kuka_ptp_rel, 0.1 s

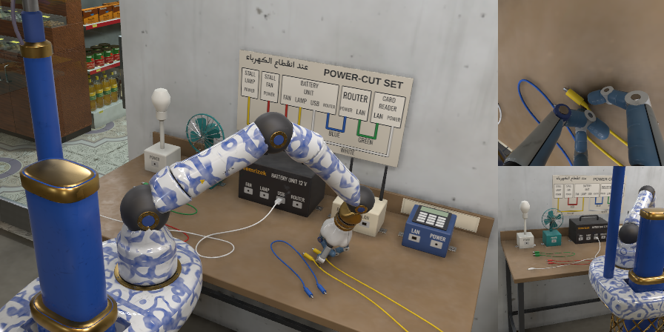R joints 42 55 -1 81 -152 -59 -131, 498 -272 7, 13 40 -91, -30 -86 -42, 29, tips 0 28 102, 17 10 133, -16 9 133. Torso joints 534. Base. Camera -723 -718 894, 78 45 -43, 52 -85 4

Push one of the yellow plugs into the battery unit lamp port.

GRIP(22.6)
SET_thumb({thumb_x 0.0, thumb_y -1.0, thumb_z -0.8})
SET_index({index_x -7.0, index_y -3.9, index_z 1.9})
SET_middle({middle_x 7.3, middle_y -4.7, middle_z 2.2})
